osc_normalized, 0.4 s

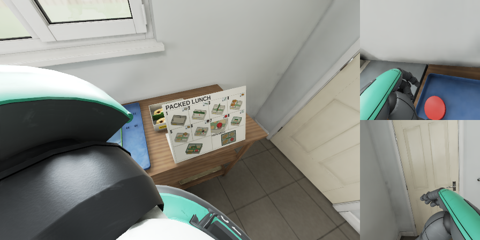R 471 -162 1376, 67 44 -60, 69 -65 30, 96, tips 15 -12 123, 21 106 124, 4 106 125, -13 107 122, -28 104 102. L 71 804 946, 11 2 -99, 24 -97 0, 49, tips 15 -3 124, 15 -90 126, 6 -44 74, -10 -40 66, -21 -39 59. Base. Head 40 48. Camera 65 50 1455, 50 43 -75, 64 -77 -1

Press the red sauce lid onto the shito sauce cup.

[0.000, 0.000, 0.000, 0.000, 0.000, 0.000, -1.00, 0.000, 0.000, 0.000, 0.000, 0.000, 0.000, 0.000, 0.000, 0.000, 0.000, 0.000, 0.000, 0.000, 0.000, 0.000, 0.001, -0.009, -0.211, 0.000, 0.000, 0.000, -0.03, 0.000, 0.000, 0.000, 0.000, 0.000, 0.000, 0.000, 0.000, 0.000, 0.000, 0.000, 0.000, 0.000, 0.000, 0.000, 0.000, 0.000, 0.000, 0.000, 0.000]
